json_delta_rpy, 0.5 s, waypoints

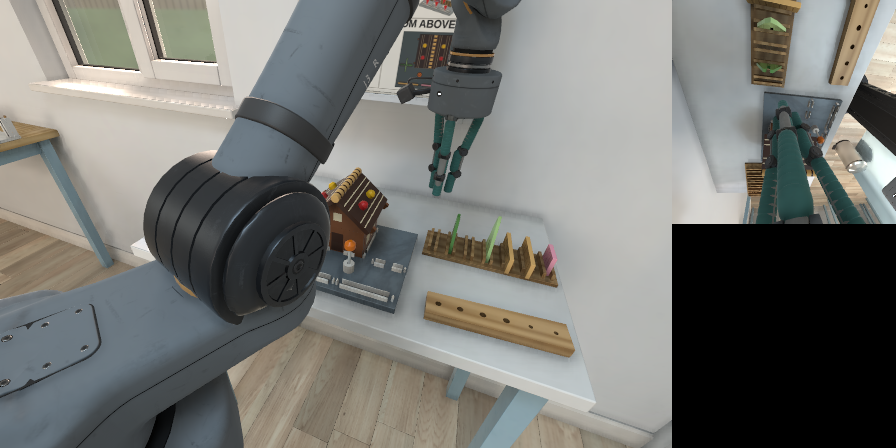R 609 -206 985, 1 1 -100, -65 -76 -1, 18. Base. Camera 48 -207 1248, 77 29 -56, 36 -93 1

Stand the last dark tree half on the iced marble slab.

{"arm": {"position": {"x": 18.4, "y": -50.8, "z": -50.3}, "rotation": {"roll": -0.4, "pitch": 0.5, "yaw": 9.7}}, "base": {"forward": 0.0, "left": 0.7, "turn_left": 0.0}}
